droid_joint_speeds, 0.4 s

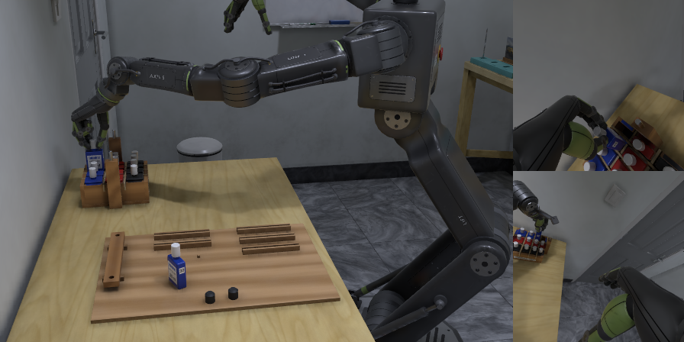R joints 116 10 -80 100 -99 100 -92, 424 52 386, 0 0 -100, 100 0 0, 96, tips 15 -12 123, 21 106 124, 4 106 125, -13 107 122, -28 104 102. L joints 76 34 -65 42 59 -55 19, 713 379 132, 2 -2 -100, -98 -18 -2, 8, tips 16 -36 124, 24 -57 125, 7 -59 125, -10 -43 56, -22 -42 51. Torso joints 428. Base. Camera -165 1526 611, 33 -87 -37, -93 -36 0

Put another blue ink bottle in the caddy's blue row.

[0.00, 0.00, 0.00, 0.00, 0.00, 0.00, 0.00, 0.00, 0.000, 0.000, 0.000, 0.000, 0.000, 0.000, 0.000, 0.000, 0.000, 0.000, 0.000, 0.000, 0.000, 0.000, 0.000, -0.04, -0.01, 0.01, -0.03, -0.01, 0.05, -0.01, 1.00, 0.000, 0.000, 0.000, 0.000, 0.000, 0.000, 0.000, 0.000, 0.000, 0.000, 0.000, 0.000, 0.000, 0.000, 0.000, 0.000, 0.000, 0.000, 0.000]
